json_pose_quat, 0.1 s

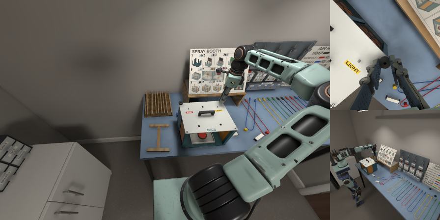R 514 -272 215, 0 0 -100, 89 -46 0, 23. Base. Head -5 49. Camera -2 129 728, 66 -5 -75, -8 -100 0
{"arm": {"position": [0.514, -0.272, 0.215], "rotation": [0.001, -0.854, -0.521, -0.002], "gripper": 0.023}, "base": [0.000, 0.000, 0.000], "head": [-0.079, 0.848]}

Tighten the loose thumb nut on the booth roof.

{"arm": {"position": [0.514, -0.272, 0.214], "rotation": [0.003, -0.950, -0.312, 0.001], "gripper": 0.013}, "head": [-0.076, 0.846]}
